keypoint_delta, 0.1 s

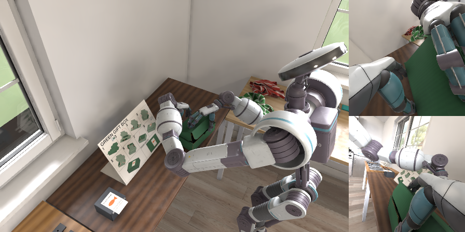R 178 1243 1196, -30 84 -44, -88 -43 -21, 119, tips 21 -10 151, 30 132 153, 6 131 154. L 78 1293 1316, 11 99 -8, -58 0 -81, 85, tips 21 -5 153, 30 -110 154, 6 -111 155. Base. Camera 1361, 1 69 72, 100 -1 0

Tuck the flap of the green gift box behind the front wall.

R484495489514497526527536517t498502500i500498501m500500500 L500500499498500497504500505t501500500i501499500m500500500 B500500500
